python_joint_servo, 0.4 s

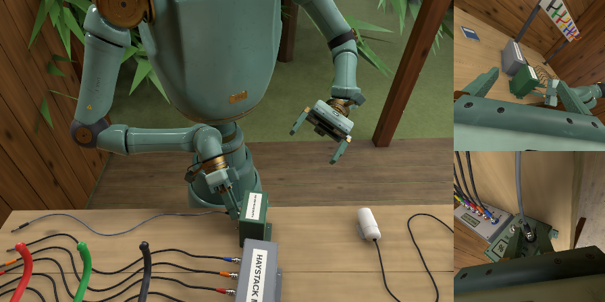R joints 12 36 -64 115 1 -81 38, 379 -149 46, 74 0 -68, -60 48 -64, 26. L joints 9 44 -41 113 124 -22 126, 394 74 194, 45 -89 -12, -79 -45 41, 110. Torso joints 419. Base. Camera 792 -361 694, -66 32 -68, 48 88 -5
right.servo_j([0.216, 0.628, -1.112, 2.002, 0.013, -1.419, 0.660])
right.gripper.move(0.026)
left.servo_j([0.154, 0.773, -0.709, 1.966, 2.164, -0.380, 2.191])
left.gripper.move(0.110)
torso.move(0.419)
base.move(0.000, 0.000, 0.000)

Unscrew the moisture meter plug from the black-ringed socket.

right.servo_j([0.441, 0.796, -0.994, 1.917, 1.103, -1.144, 0.352])
left.servo_j([0.153, 0.772, -0.708, 1.965, 2.165, -0.382, 2.189])
